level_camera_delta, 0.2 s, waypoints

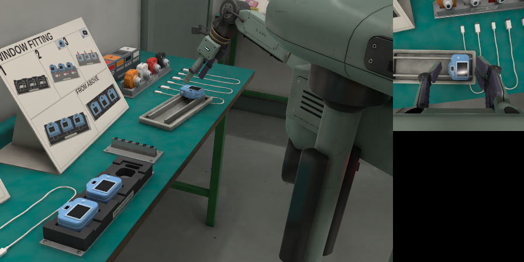R 24 458 1347, -43 88 21, 45 0 89, 73. Base. Camera 556, 3 44 90, 100 -7 0

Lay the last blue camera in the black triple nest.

R499502501501500500500
